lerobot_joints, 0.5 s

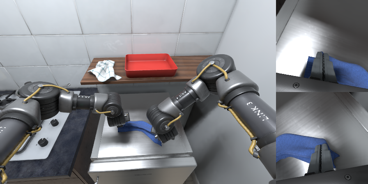R joints 97 7 -129 118 -73 -38 47, 505 -163 916, 52 -14 -84, -37 -93 -7, 2. L joints 84 9 -109 92 -65 -42 -2, 610 66 912, 59 0 -81, 9 -99 7, 2. Torso joints 799. Base. Head -4 39. Camera 136 -5 1506, 78 -5 -63, -7 -100 0
{"right_j1.pos": 96.6, "right_j2.pos": 6.9, "right_j3.pos": -129.4, "right_j4.pos": 118.1, "right_j5.pos": -72.6, "right_j6.pos": -38.0, "right_j7.pos": 46.6, "right_grip.pos": 2, "left_j1.pos": 84.5, "left_j2.pos": 8.8, "left_j3.pos": -108.9, "left_j4.pos": 92.3, "left_j5.pos": -64.9, "left_j6.pos": -42.2, "left_j7.pos": -2.4, "left_grip.pos": 2, "t1.pos": 799.0, "forward.pos": 0.0, "left.pos": 0.0, "turn_left.pos": 0.0, "pan.pos": -4.0, "tilt.pos": 38.9}

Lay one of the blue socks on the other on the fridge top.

{"right_j1.pos": 91.4, "right_j2.pos": 2.5, "right_j3.pos": -132.2, "right_j4.pos": 116.9, "right_j5.pos": -74.1, "right_j6.pos": -41.8, "right_j7.pos": 52.5, "right_grip.pos": 0, "left_j1.pos": 81.0, "left_j2.pos": 9.9, "left_j3.pos": -111.2, "left_j4.pos": 94.4, "left_j5.pos": -62.6, "left_j6.pos": -46.6, "left_j7.pos": -2.0, "left_grip.pos": 0, "t1.pos": 797.5, "forward.pos": 0.0, "left.pos": 0.0, "turn_left.pos": 0.0, "pan.pos": -4.0, "tilt.pos": 38.9}
